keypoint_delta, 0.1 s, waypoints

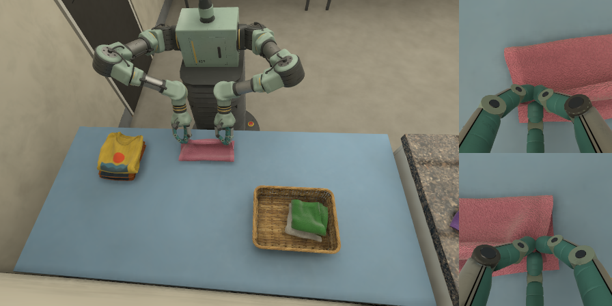R -283 967 630, -4 88 -47, -82 24 52, 3, tips 0 -8 147, 7 4 147, -10 5 144. L -85 967 614, -4 88 -47, -95 -18 -26, 0, tips 0 4 147, 5 -4 148, -12 -7 146. Base. Camera 1835, -6 87 49, 100 7 0

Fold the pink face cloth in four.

R500529506530493485468510525t500532476i462478461m532482471 L499530509456493489546509514t500467474i462523458m538522466 B500500500
